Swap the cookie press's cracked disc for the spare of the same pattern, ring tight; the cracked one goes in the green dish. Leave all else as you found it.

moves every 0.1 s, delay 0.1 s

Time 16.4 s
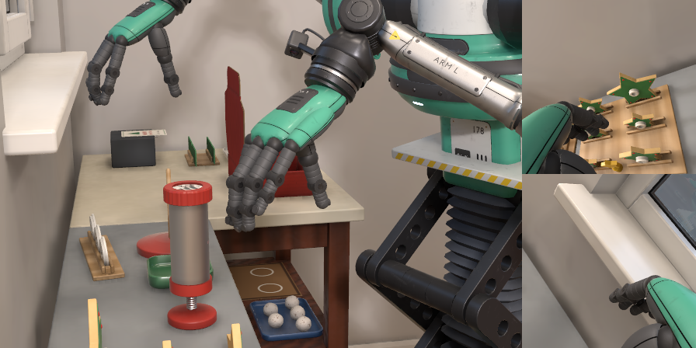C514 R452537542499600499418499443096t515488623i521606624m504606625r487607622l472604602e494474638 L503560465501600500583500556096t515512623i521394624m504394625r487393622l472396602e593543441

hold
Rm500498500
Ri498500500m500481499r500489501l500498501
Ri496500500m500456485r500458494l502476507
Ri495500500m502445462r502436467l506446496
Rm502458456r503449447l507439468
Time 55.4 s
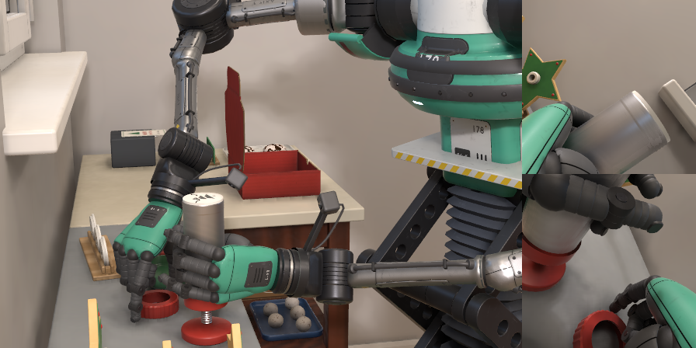C514 R458607515500600500450500413047t515506624i515592626m506543574r490540566l479539559e471515609 L468580500410481538537509592005t522474626i525444622m506463603r490465600l472425610e595574476

R502480499t500494500i500503499m500500501r500500501l500500501
R504469496500501500500t499490500i499507499r500500502l500500502
R506459493t499489499i499508498
R510452490500502500500t499494499i499504499e500477502
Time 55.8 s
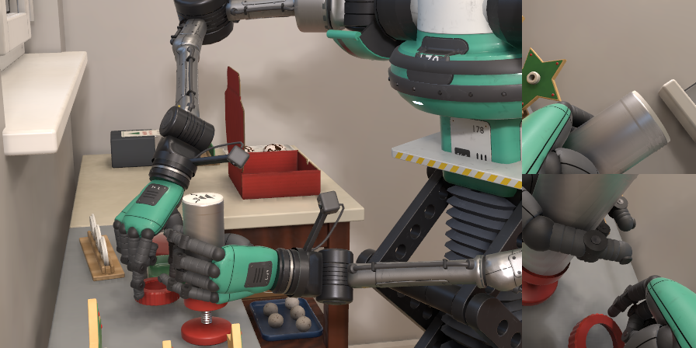C514 R459597514499600500450499414046t515505625i515589626m506543574r490540566l479539560e471511611 L468580500410481538537510592005t522474626i525444622m506463603r490465600l472425610e595574476

R513448486500502500500t500499500i500501500e500476499
R517448483500502500500t500502500i500499501e500477494
R519449480500503500500e499479489
R522453477500503500500e499479481
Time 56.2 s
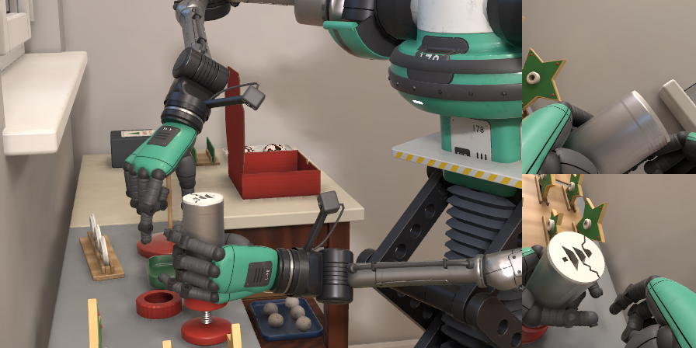C514 R465575508499600499447499415050t515503624i515591625m506543574r490540566l478539560e471501611 L468580500410481538537509592005t522474626i525444622m506463603r490465600l472425610e595574476

R524457475500502500500i500499500e499480478 Le500501499
R523466475499502500500e500482474
R522481478500502500500
R514489484
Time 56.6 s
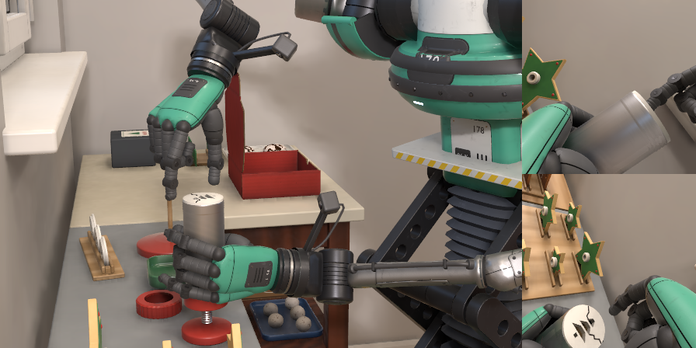C514 R475559498499600498444498417048t515504624i515590626m506543574r490540566l478539560e471493602 L468580500410481538537510592005t522474626i525444622m506463603r490465600l472425610e595574476

R508499492
hold
R501500500
hold
hold
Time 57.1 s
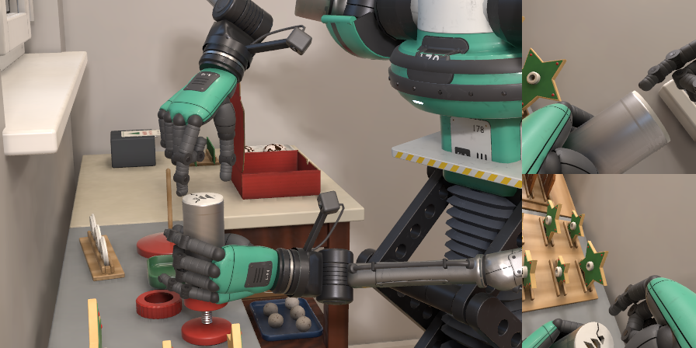C514 R479558495499600498443498418048t515504624i515590626m506543574r490540566l478539560e471492597 L468580500410481538537510592005t522474626i525444622m506463603r490465600l472425610e595574476

R500500500
Re498511501
R501500500e496525502
Re495535505
Re497534504
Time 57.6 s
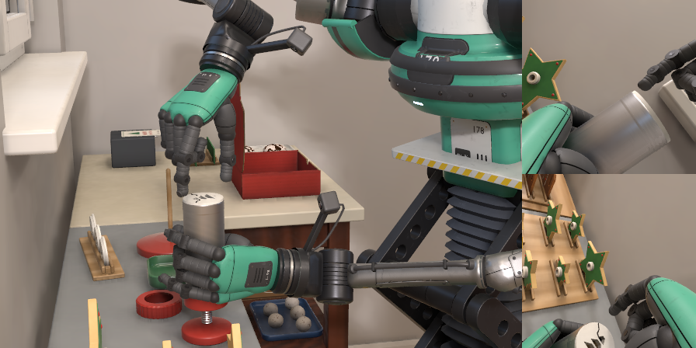C514 R479558494499600498443498418048t515504624i515590626m506543574r490540566l478539560e470497597 L468580500410481538537510592005t522474626i525444622m506463603r490465600l472425610e595574476

R501500500e499533501
Re501532500
Re502534499
R501500499e503533498
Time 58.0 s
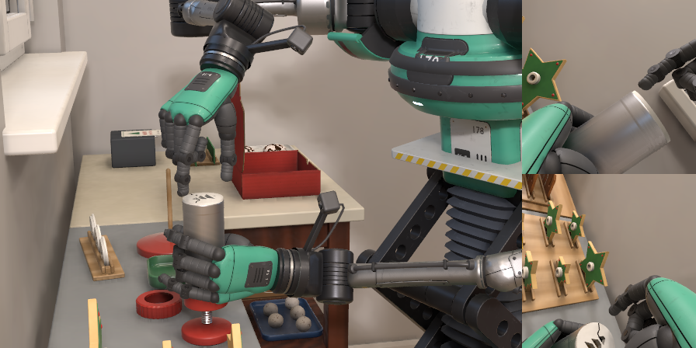C514 R479558495499600498443498418048t515504624i515590626m506543574r490540566l478539560e469511598 L468580500410481538537510592005t522474626i525444622m506463603r490465600l472425610e595574476

Re505533497
Re507533496
R501499500e509534495
Re510531494
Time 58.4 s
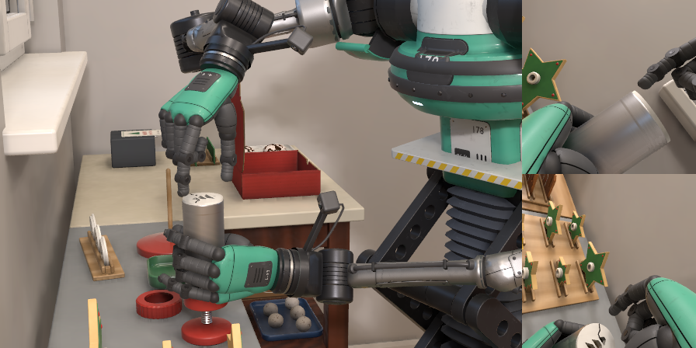C514 R479558494499600498443498418048t515504624i515590626m506543574r490540566l478539560e471526597 L468580500410481538537509592005t522474626i525444622m506463603r490465600l472425610e595574476

hold
hold
hold
R499503500t500502500
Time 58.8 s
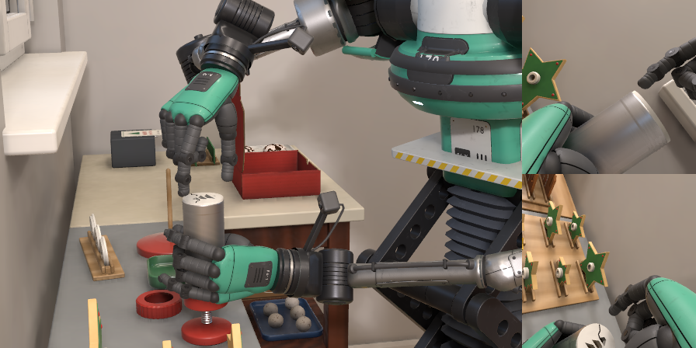C514 R479558495499600498443498418048t515504624i515590626m506543574r490540566l478539560e474534596 L468580500410481538537510592005t522474626i525444622m506463603r490465600l472425610e595574476

R498506501t500505500i500496500
R498509501t500505500
R499510501t500505500i500496500
R499509500t501500500i500501500
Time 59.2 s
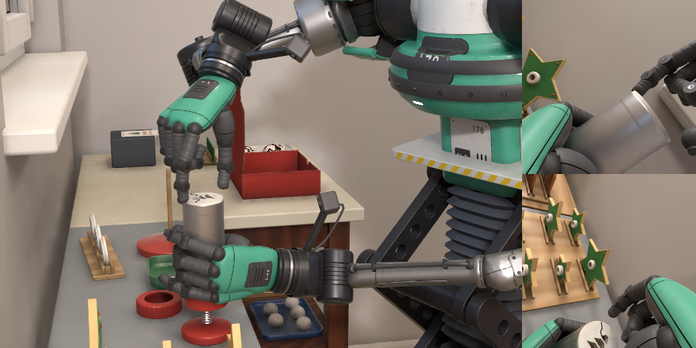C514 R478561495499600499443498418042t515508624i515587626m506543574r490540566l478539560e474534596 L468580500410481538537509592005t522474626i525444622m506463603r490465600l472425610e595574476

R500506500t501511500i501490500m500500499r500500499l500500499
Rt500501500i500498500m500501500r500500501l501500500
Rt500508500i500493500r500500499
Rt500496500i500502500m500500501r500500501
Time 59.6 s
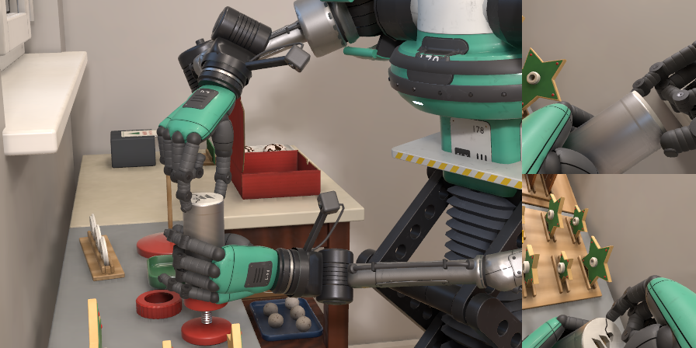C514 R478563495499600499443498418033t515514624i515581626m506544574r490540566l479539560e475535597 L468580500410481538537509592005t522474626i525444622m506463603r490465600l472425610e595574476

Rt500497500i500502500
Rt500501500i500497500
Rt500509500i500490500
Rt500512500i500489500
Rt500507500i500501500
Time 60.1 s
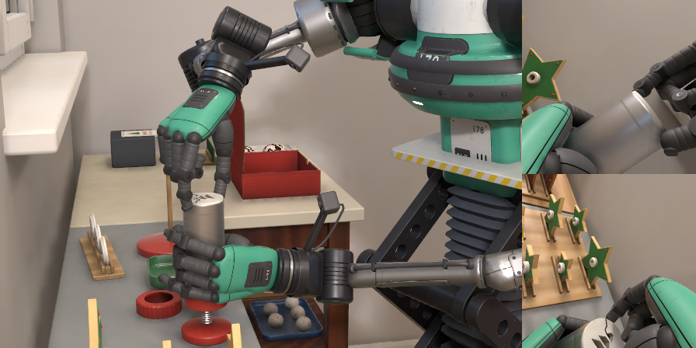C514 R478563495499600499443498418031t515515625i515579626m506544575r490540567l479539560e475535597 L468580500410481538537510592005t522474626i525444622m506463603r490465600l472425610e595574476

Rt500502499i500497499m500500498r500500499l500500499
Rt500501499m500500497r500500497l500500498
Ri501495499
R500498500m500500498l500500498
R500497500
R501496500
R501496501t500503500m500500499r500501499
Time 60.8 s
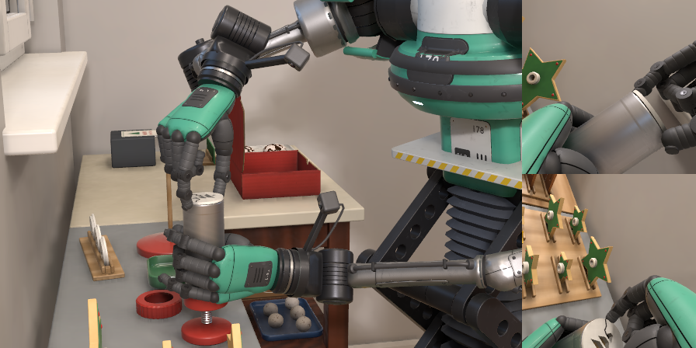C514 R477563495499600499443498418031t515515624i516578625m506544571r490540564l479539557e475535597 L468580500410481538537510592005t522474626i525444622m506463603r490465600l472425610e595574476

hold
hold
R500499500
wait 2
R500496501
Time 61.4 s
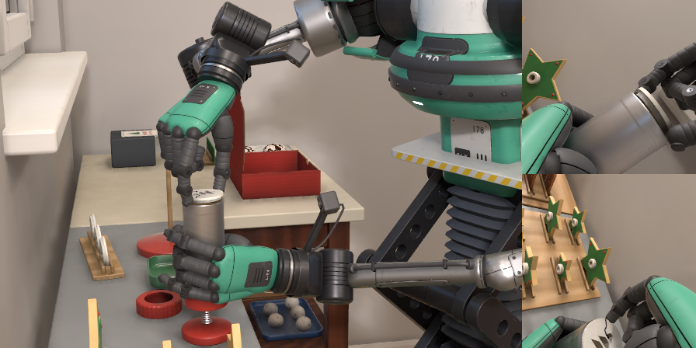C514 R477562495499600499443498418030t515515624i516578625m506544570r490541563l479539557e474535597 L468580500410481538537510592005t522474626i525444622m506463603r490465600l472425610e595574476

R500493503
R498492511
R495492521
R491495534
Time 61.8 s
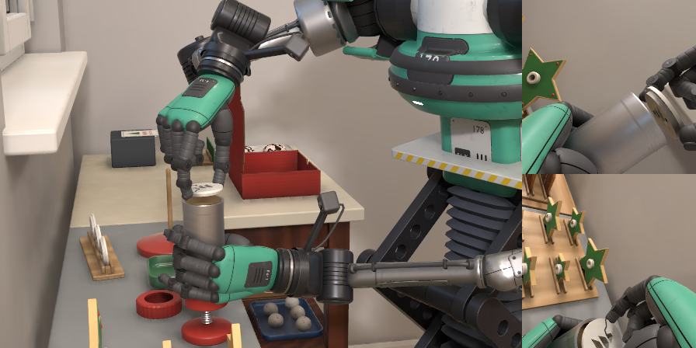C514 R477559497499600499443498418030t515515624i516578625m506544570r490541563l479539557e474534599 L468580500410481538537509592005t522474626i525444622m506463603r490465600l472425610e595574476

R488500544
R487504549
R487507549
R488514545
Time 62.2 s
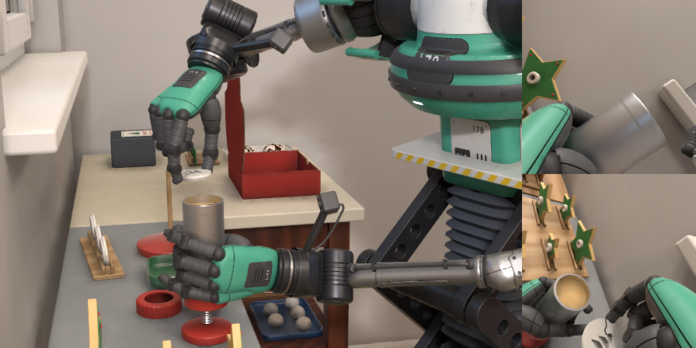C514 R472559514498600498443498418030t515515624i516578625m506544570r490541563l479539557e477531618 L468580500410481538537510592005t522474626i525444622m506463603r490465600l472425610e595574476

R490522540
R491532534500500499500t501503500i499498500
R492539530
R493540527
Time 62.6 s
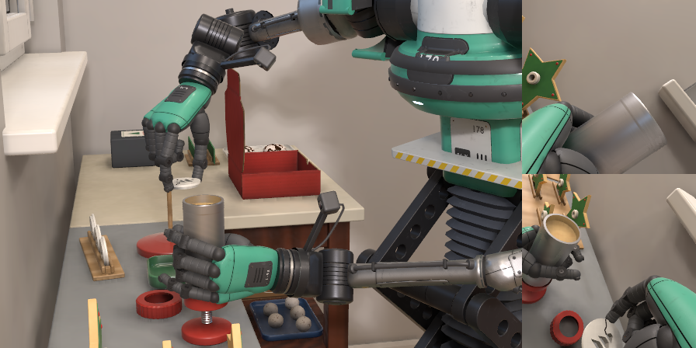C514 R467569532499600498443498418031t515515624i515578625m506544570r490541563l479539557e485524638 L468580500410481539537510592005t522474626i525444622m506463603r490465600l472425610e595574476

R493537524
R495528519
R498518512
R499508506
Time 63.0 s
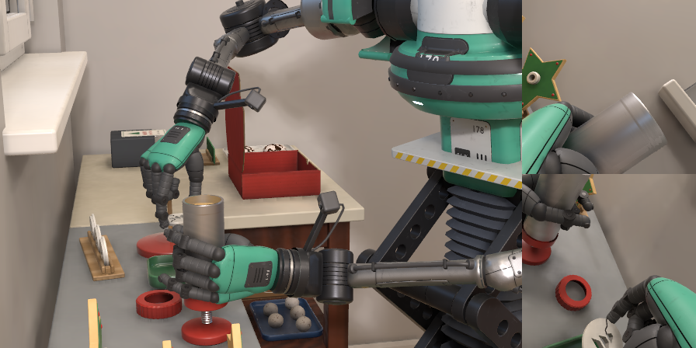C514 R464584542499600499443498418030t516516624i514579625m506544570r490541563l479539557e490520646 L468580500410481538537510592005t522474626i525444622m506463603r490465600l472425610e595574476

hold
hold
hold
R500510503500499500500
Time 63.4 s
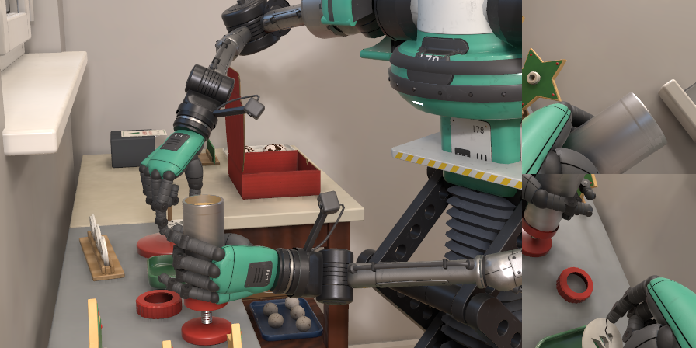C514 R463586543499600499443498418030t516516624i514579625m506544570r490541563l479539557e491520646 L468580500410481538537509592005t522474626i525444622m506463603r490465600l472425610e595574476

R500522507500498500500
R500533509500498500500
R499538509t499502500i501497500
R500533506499499500500
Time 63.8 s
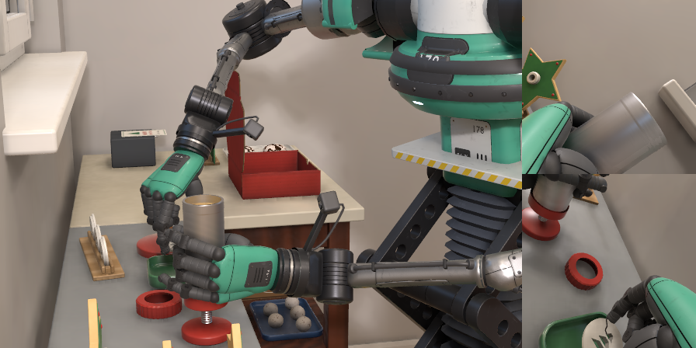C514 R463597546499600499445499416030t516516624i514579625m506544570r490541563l479539557e492521646 L468580500410481538537509592005t522474626i525444622m506463603r490465600l472425610e595574476

R501524503
R501514501
R500506500
R500502500
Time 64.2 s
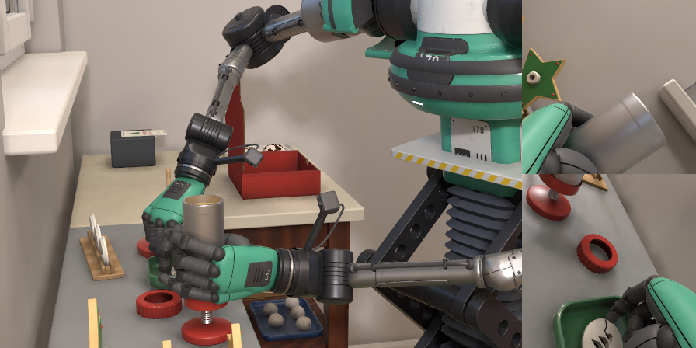C514 R463606547499600498446498416031t515515624i515578625m506544570r490541563l479539557e492525646 L468580500410481538537509592005t522474626i525444622m506463603r490465600l472425610e595574476

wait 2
R500501500t500502500i500499500
Rt499500500i500499500
R500499500t500499500i500501500
R500498500t500498500i500502500
R500492500500500501500t500497500i500503500
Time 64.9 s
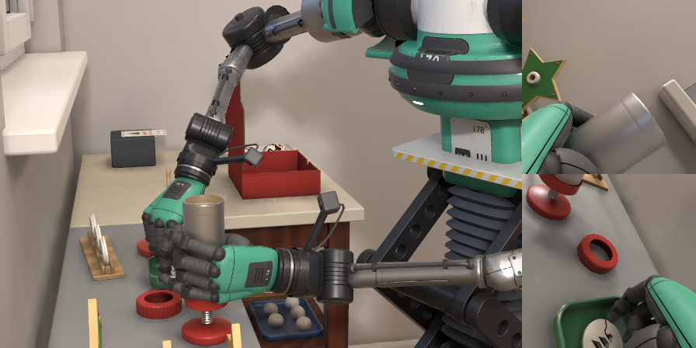C514 R463606547499600498446498416032t514514624i515578625m506544570r490541563l479539557e492525645 L468580500410481538537509592005t522474626i525444622m506463603r490465600l472425610e595574476

R499486501500499501500t500496500i500503500
R496480503500496503500t500498500i500503500m500500502r500500501l500500501
R493477507501492505500m500500503r500500502l500500502
R489477511501487508500
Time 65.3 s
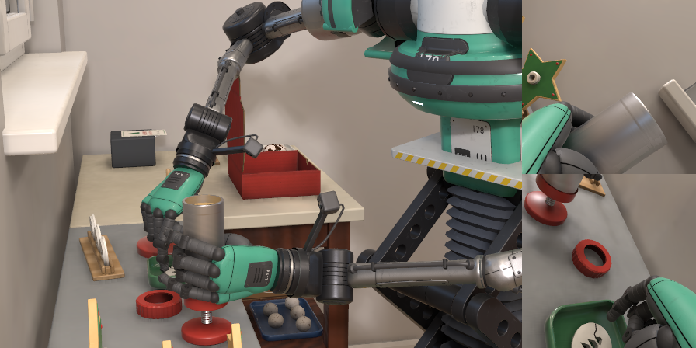C514 R462601548497600498448497415037t514511624i515582625m506544571r490541563l479539557e492522647 L468580500410481538537509592005t522474626i525444622m506463603r490465600l472425610e595574476

R484479515501483511500m500500502r500500502
R482483518501480512500l500500501
R480488520502479513500
R478494520502480513500
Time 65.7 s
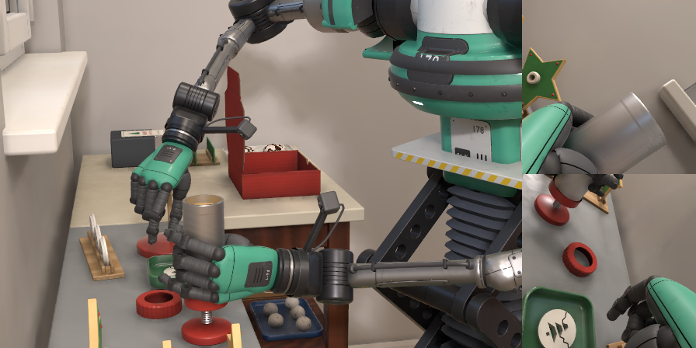C514 R455592554482598498471492405037t515511624i515583625m506543574r490541565l479539559e495513651 L468580500410481538537509592005t522474626i525444622m506463603r490465600l472425610e595574476

R478499520501480512500
R479501520501481512500
R480501519501483512500
R480501519502483511500
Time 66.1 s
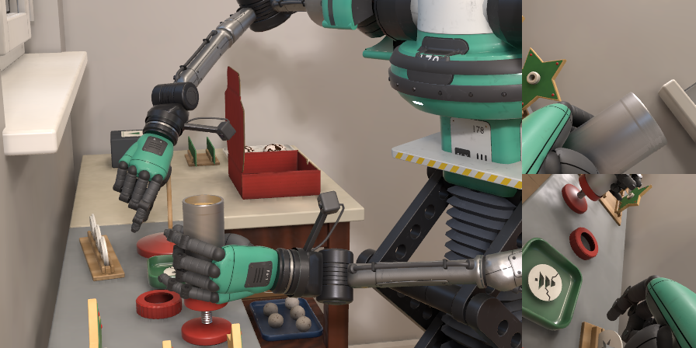C514 R445591562466594492501492400037t515511624i515583625m506543574r490541566l478539559e497508653 L468580500410481538537510592005t522474626i525444622m506463603r490465600l472425610e595574476

R479502520502482511500
R481501518501483511500
R486501513500487509500
R491500508500491506500
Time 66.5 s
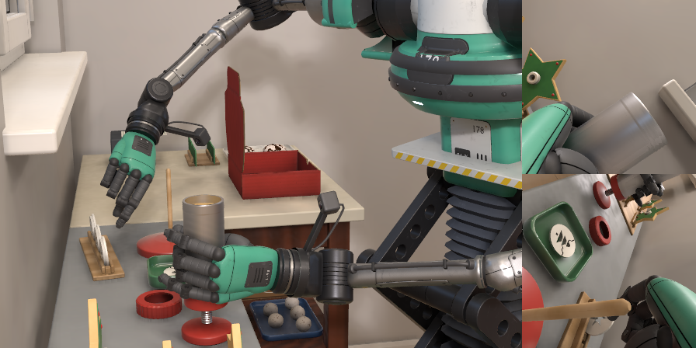C514 R435591570454587484527496404037t515511624i515583625m506543574r490541566l478539559e498508654 L468580500410481538537510592005t522474626i525444622m506463603r490465600l472425610e595574476

hold
hold
hold
R498504501
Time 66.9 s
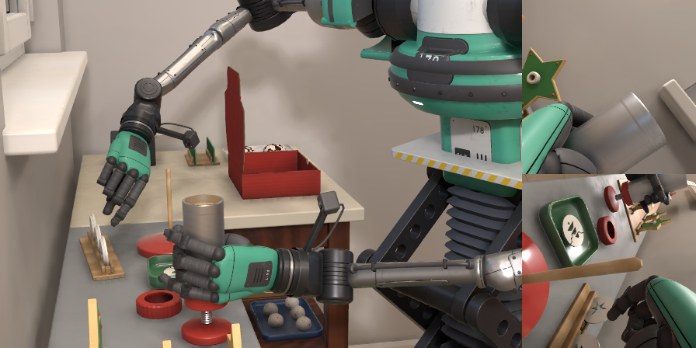C514 R433591572451585480534498406037t515511624i515583625m506543574r490541566l478539559e497508653 L468580500410481538537509592005t522474626i525444622m506463603r490465600l472425610e595574476

R496508501
R493512500
R491515500
R492515499
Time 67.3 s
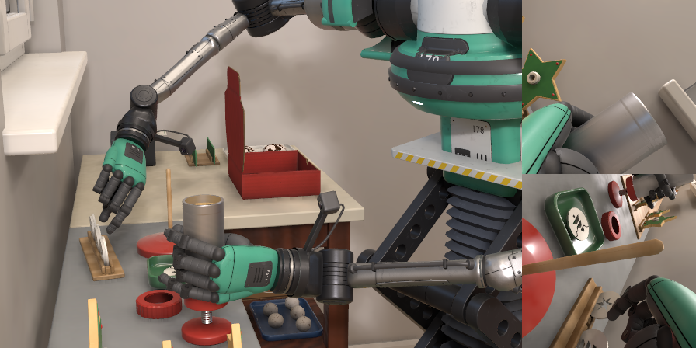C514 R430595572451585480534498406037t515511624i515583625m506543574r490541566l478539559e496511652 L468580500410481538537509592005t522474626i525444622m506463603r490465600l472425610e595574476

R494512498
R496508498
R497505499
R498503500
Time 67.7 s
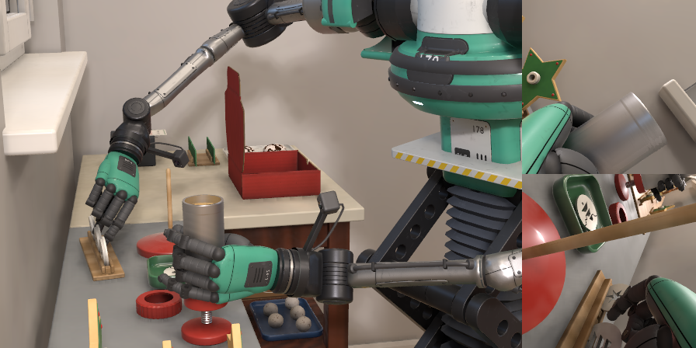C514 R427600571451585480534498406037t515511624i515583625m506543574r490541566l478539559e494515650 L468580500410481538537509592005t522474626i525444622m506463603r490465600l472425610e595574476

hold
Rt501499500
Rt501498500
Rt501502500i500497500
Rt500504500i500495500
Rt500504500i500495500
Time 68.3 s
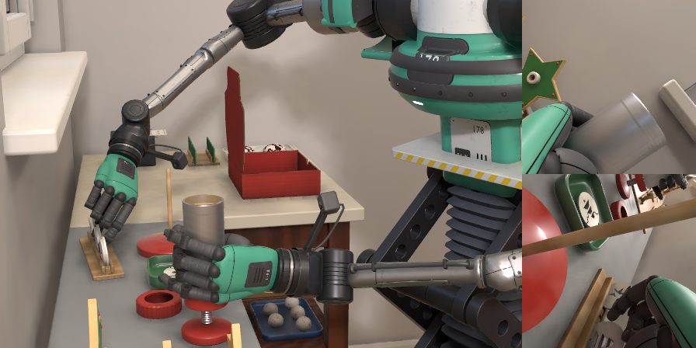C514 R427601571451585480534498406034t515513624i515581625m506543574r490541566l478539559e494516649 L468580500410481538537509592005t522474626i525444622m506463603r490465600l472425610e595574476

Rt500504500i500496500
Ri500496500
Rt500505499i500495499m500500497r500500497l501500497
Rt500506499i500494499
Rt500506499m500500497
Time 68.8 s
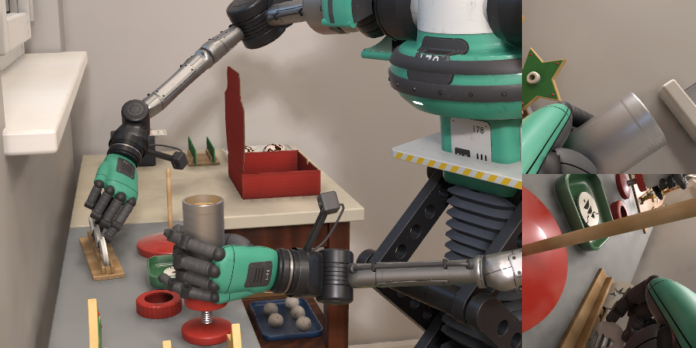C514 R427601571451585480534498406030t515515624i515578625m506544572r490541564l479539558e494516649 L468580500410481538537509592005t522474626i525444622m506463603r490465600l472425610e595574476

Ri501494500m500500497r500500497l500500498
Rm500500497l500500498
Rm500500497r500500497
Rm500500497r500501498l500501498
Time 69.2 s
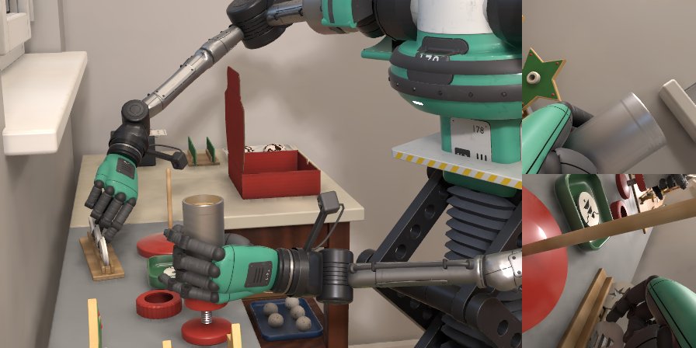C514 R427601571451585480534498406030t515516624i515578625m506544569r490541561l479539555e494516649 L468580500410481538537509592005t522474626i525444622m506463603r490465600l472425610e595574476

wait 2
R500498500
R500495500
R500489500
R501484499500501499500
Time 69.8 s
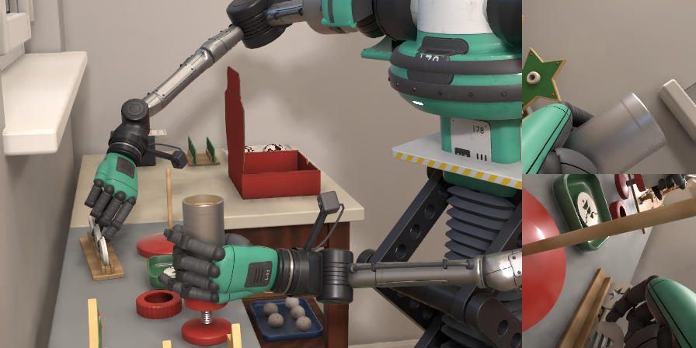C514 R427600571451585480534498406030t515516624i515578625m506544566r490541559l479540554e494516650 L468580500410481538537510592005t522474626i525444622m506463603r490465600l472425610e595574476

R504479497499503496500
R509476493497505493500
R515476488496509488500
R522477483494512483500
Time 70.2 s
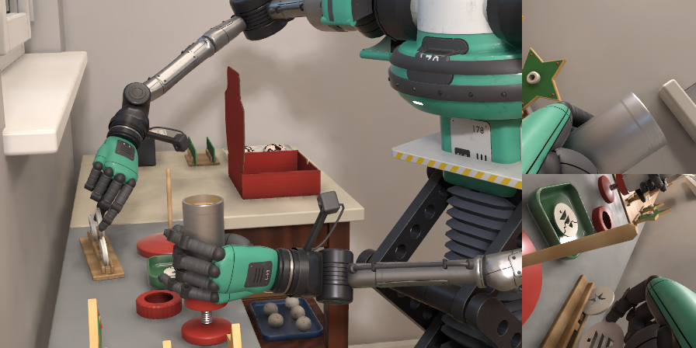C514 R429592569455587481530494405030t515516624i515578625m506544566r490541559l479540554e495512651 L468580500410481538537510592005t522474626i525444622m506463603r490465600l472425610e595574476

R526478481493513480500
R527479481492514479500
R526481479492515479500
R524483476492515478500
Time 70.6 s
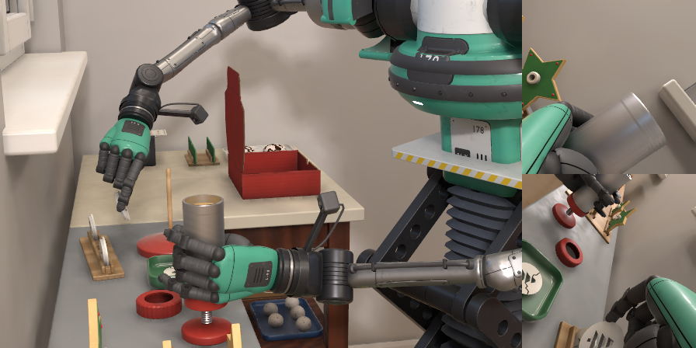C514 R440583562477595479508480402030t515516624i515578625m506544566r490541559l479540554e497508653 L468580500410481538537509592005t522474626i525444622m506463603r490465600l472425610e595574476

R522485473492514478500
R521487470492514479500
R520488469493515479500
R520488469492515479500
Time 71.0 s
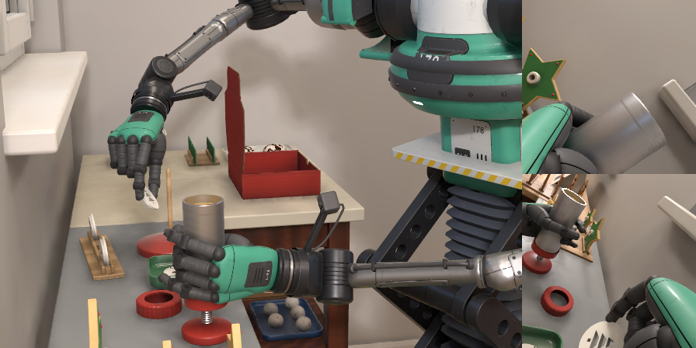C514 R451576550502595470479471407030t515516624i515578625m506544566r490541559l479540554e497508653 L468580500410481538537510592005t522474626i525444622m506463603r490465600l472425610e595574476

R520489469492515479500
R519489468492514479500
R517487468492514478500
R514486468492515478500
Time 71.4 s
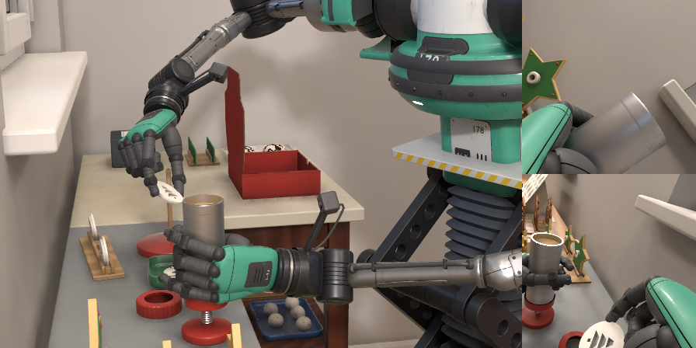C514 R461571536524587457450473418030t515516624i515578625m506544566r490541559l479540554e494513650 L468580500410481538537509592005t522474626i525444622m506463603r490465600l472425610e595574476

R509484468493515479500
R505482468493515479500e488510487
R503481469493514480500
R502482471493513481500
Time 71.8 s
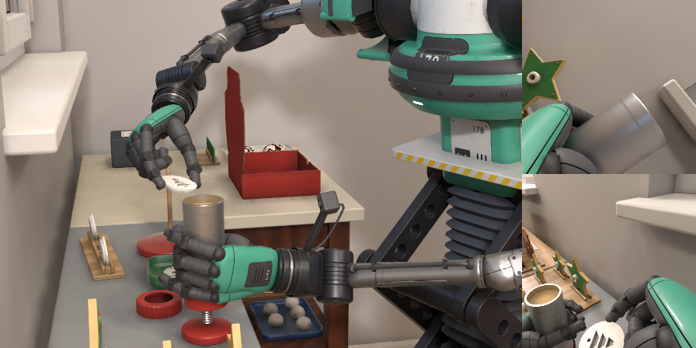C514 R466564522538572442427485433030t515516624i515578625m506544566r490541559l479540554e490518645 L468580500410481538537509592005t522474626i525444622m506463603r490465600l472425610e595574476

R502487478495510485500
R501492487497507491500
R501495494498504496500
hold
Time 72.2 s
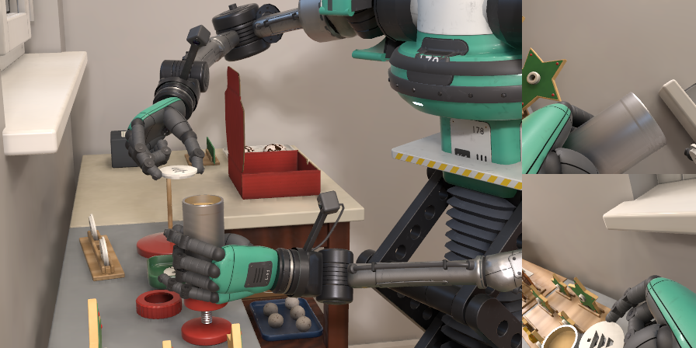C514 R467558511543558431416498446030t515516624i515578625m506544566r490541559l479540554e486523640 L468580500410481538537509592005t522474626i525444622m506463603r490465600l472425610e595574476

hold
hold
R502500496
R506500490
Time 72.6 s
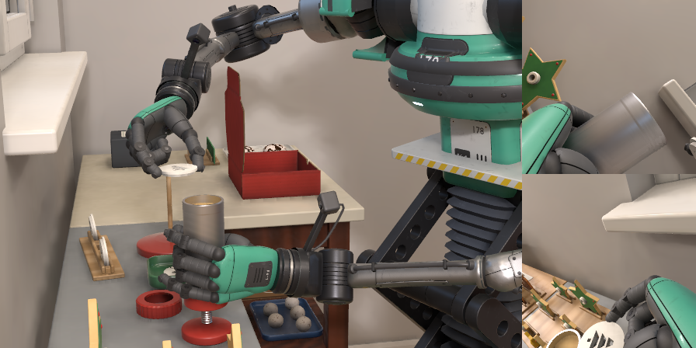C514 R467557511543557430415498447030t515516624i515578625m506544566r490541559l479540554e486523640 L468580500410481538537510592005t522474626i525444622m506463603r490465600l472425610e595574476

R510500484
R513500479501500500500
R514500478t501506500
R513501479
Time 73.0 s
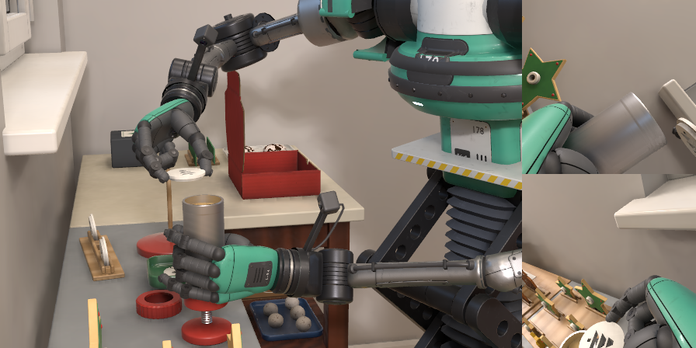C514 R471558504543557430416499446030t515516624i515578625m506544566r490541559l479540554e484528635 L468580500410481538537509592005t522474626i525444622m506463603r490465600l472425610e595574476

R510504483
R508505488
R505505494
R502504498
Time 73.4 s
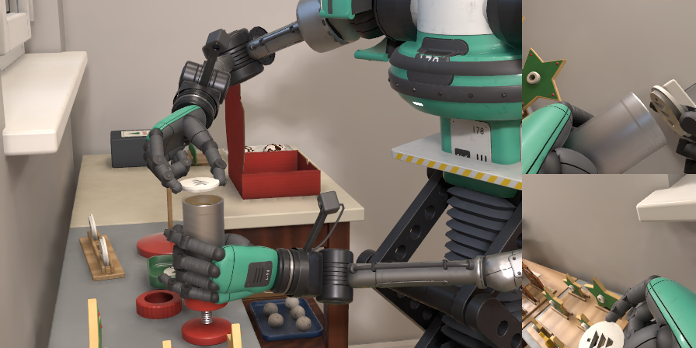C514 R475559497543557430415499447030t515516625i515578625m506544566r490541559l479540554e483534629 L468580500410481538537509592005t522474626i525444622m506463603r490465600l472425610e595574476

R501502499
hold
hold
hold
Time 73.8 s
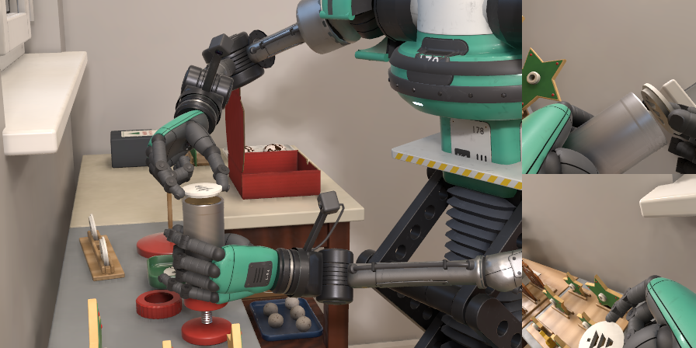C514 R476561496543557430415499447030t515516625i515578625m506544566r490541559l479540554e483535628 L468580500410481538537510592005t522474626i525444622m506463603r490465600l472425610e595574476

R500501501
R500503500
R500505500
R501505500
R501504500
